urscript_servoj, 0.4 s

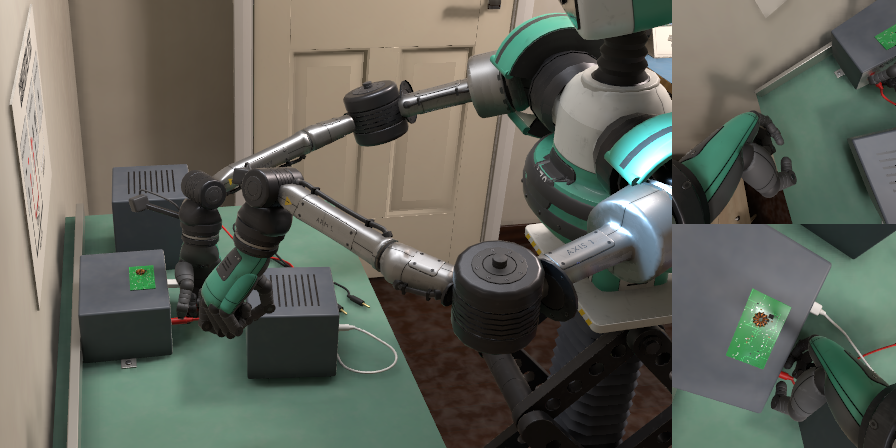R joints 70 26 -76 53 -100 69 -56, 629 -138 822, 18 74 -65, -8 -65 -76, 11, tips 18 28 107, 18 65 108, 6 43 74, -10 41 64, -22 39 58. L joints 84 27 -81 84 64 -87 68, 546 67 955, -34 -7 -94, -92 -21 34, 10, tips 17 -29 107, 17 -65 108, 7 -44 74, -10 -40 66, -21 -39 60. Torso joints 287. Base. Camera 647 1110 1710, -18 -85 -49, -98 18 5
servoj([1.2281, 0.4589, -1.3349, 0.9178, -1.7454, 1.2013, -0.9793]) # right
rq_move(226) # right
set_thumb([0.018, 0.028, 0.107]) # right
set_index([0.018, 0.065, 0.108]) # right
set_middle([0.006, 0.043, 0.074]) # right
set_ring([-0.010, 0.041, 0.064]) # right
set_little([-0.022, 0.039, 0.058]) # right
servoj([1.4683, 0.4718, -1.4143, 1.4602, 1.1245, -1.5157, 1.1943]) # left
rq_move(227) # left
set_thumb([0.017, -0.029, 0.107]) # left
set_index([0.017, -0.065, 0.108]) # left
set_middle([0.007, -0.044, 0.074]) # left
set_ring([-0.010, -0.040, 0.066]) # left
set_little([-0.021, -0.039, 0.060]) # left
set_torso([0.287])
set_base([0.000, 0.000, 0.0000])

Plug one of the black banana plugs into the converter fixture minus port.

servoj([1.2647, 0.5696, -1.3224, 1.1009, -1.7385, 1.2709, -0.9025]) # right
rq_move(227) # right
set_thumb([0.018, 0.029, 0.107]) # right
set_index([0.018, 0.066, 0.108]) # right
set_ring([-0.010, 0.040, 0.066]) # right
set_little([-0.021, 0.039, 0.059]) # right
servoj([1.4680, 0.4726, -1.4141, 1.4597, 1.1247, -1.5149, 1.1931]) # left
rq_move(226) # left
set_thumb([0.017, -0.029, 0.106]) # left
set_index([0.018, -0.066, 0.108]) # left
set_middle([0.007, -0.044, 0.073]) # left
set_little([-0.021, -0.039, 0.059]) # left
set_base([0.000, 0.000, 0.0001])
